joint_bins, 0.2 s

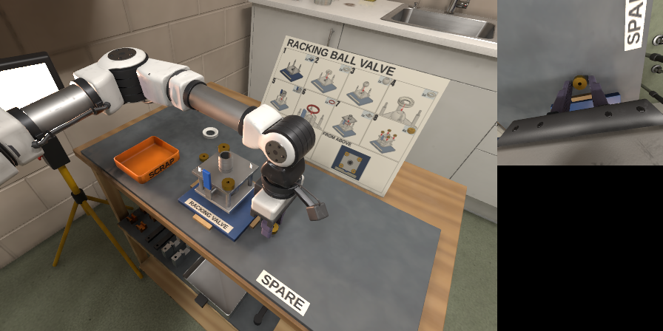R joints -3 95 90 102 85 89 -2, 575 -379 34, 0 0 -100, -99 13 0, 32. Torso joints 508. Camera 263 -472 504, 65 33 -69, 49 -87 5

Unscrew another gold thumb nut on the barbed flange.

127 134 120 127 120 135 144 75 128
